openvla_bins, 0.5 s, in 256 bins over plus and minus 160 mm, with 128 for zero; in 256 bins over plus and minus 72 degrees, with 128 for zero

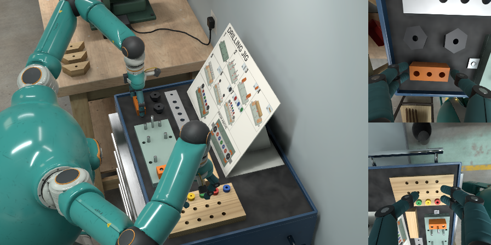R 31 199 1511, 2 72 69, -96 21 -19, 43, tips 0 -30 146, 12 30 146, -12 29 147. L -155 -67 1953, 2 72 69, 26 66 -70, 84, tips 0 51 146, 12 -50 147, -12 -50 147. Base. Camera 1313, -2 -73 -69

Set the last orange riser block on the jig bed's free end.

128 128 128 128 128 128 86 128 128 128 128 128 128 128 128 128 128 128 128 128 128 128 143 128 122 128 128 134 128 128 134 128 128 128 128
